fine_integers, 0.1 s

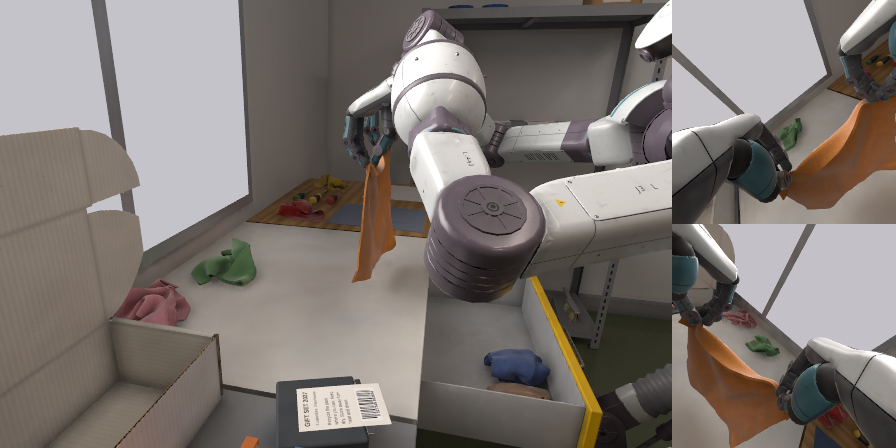R 702 -211 1128, 1 0 -100, 98 21 1, 0, tips 22 55 150, 30 66 153, 6 68 153. L 705 7 1125, 0 0 -100, -99 16 0, 0, tips 21 -52 151, 30 -70 153, 6 -68 153. Base. Camera 572 897 1273, 22 -93 -31, -97 -23 1
70176,-21105,112814,19699,24337,89,0,2165,5464,15018,2969,6648,15321,626,6808,15307,70534,704,112470,20400,-23886,-39,0,2134,-5227,15057,2977,-6996,15331,606,-6818,15253,0,0,0

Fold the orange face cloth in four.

70155,-21106,112831,19700,24336,87,0,2458,7177,14267,2912,5398,14758,663,6302,15082,70548,711,112450,20400,-23886,-39,0,2445,-7108,14263,2921,-5567,14741,632,-6387,15047,5,-2,1
